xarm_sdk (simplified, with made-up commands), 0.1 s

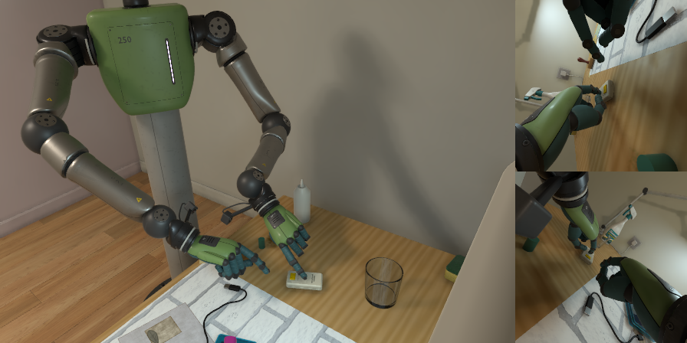R 641 106 784, 26 28 -92, 45 81 38, 0, tips 33 78 94, 29 110 122, 6 40 64, -10 37 59, -21 37 55. L 607 267 767, 20 49 -85, -98 8 -18, 0, tips 33 -78 95, 28 -112 120, 5 -40 65, -10 -37 59, -22 -38 55. Camera 1259 -4 1387, -85 23 -47, 29 95 -6
right.set_servo_cartesian([640.8, 106.1, 783.8, 157.9, 4.7, 148.7])
right.set_gripper_position(0)
right.move_thumb(32.6, 77.9, 94.0)
right.move_index(28.8, 110.0, 121.6)
right.move_middle(5.7, 40.5, 63.7)
right.move_ring(-9.6, 37.5, 58.8)
right.move_little(-21.5, 37.2, 54.6)
left.set_servo_cartesian([607.4, 266.9, 766.7, -167.9, 29.4, -88.5])
left.set_gripper_position(0)
left.move_thumb(33.1, -77.7, 94.5)
left.move_index(28.3, -112.1, 120.5)
left.move_middle(5.0, -40.2, 64.5)
left.move_ring(-9.9, -37.4, 58.5)
left.move_little(-22.3, -37.6, 54.6)

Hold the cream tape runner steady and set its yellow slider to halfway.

right.set_servo_cartesian([640.9, 106.1, 783.7, 157.9, 4.7, 148.7])
right.move_thumb(32.6, 78.0, 94.0)
right.move_index(28.7, 109.9, 121.7)
right.move_middle(5.7, 40.5, 63.6)
right.move_ring(-9.7, 37.7, 59.4)
right.move_little(-20.8, 37.1, 55.1)
left.set_servo_cartesian([597.0, 256.9, 774.7, -168.8, 29.6, -89.0])
left.move_thumb(33.0, -77.5, 94.5)
left.move_index(30.3, -106.1, 122.5)
left.move_middle(5.0, -40.2, 64.4)
left.move_ring(-9.8, -37.3, 58.4)
left.move_little(-22.1, -37.6, 55.1)
